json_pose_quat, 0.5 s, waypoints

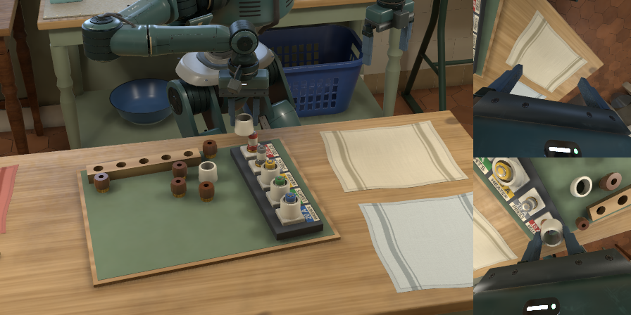R 361 -255 955, 0 -1 -100, -59 -80 0, 41. L 475 75 1071, 0 0 -100, 0 100 0, 110. Base. Camera 1545 -1116 1849, -67 48 -56, 59 81 -2
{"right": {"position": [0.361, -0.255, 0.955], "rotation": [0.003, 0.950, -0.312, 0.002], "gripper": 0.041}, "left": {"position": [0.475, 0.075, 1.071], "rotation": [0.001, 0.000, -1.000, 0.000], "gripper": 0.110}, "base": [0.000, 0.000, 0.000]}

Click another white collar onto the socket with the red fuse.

{"right": {"position": [0.366, -0.235, 0.954], "rotation": [-0.002, 0.952, -0.308, -0.002], "gripper": 0.031}, "left": {"position": [0.475, 0.075, 1.072], "rotation": [0.000, 0.000, -1.000, 0.000]}, "base": [-0.001, 0.000, 0.000]}
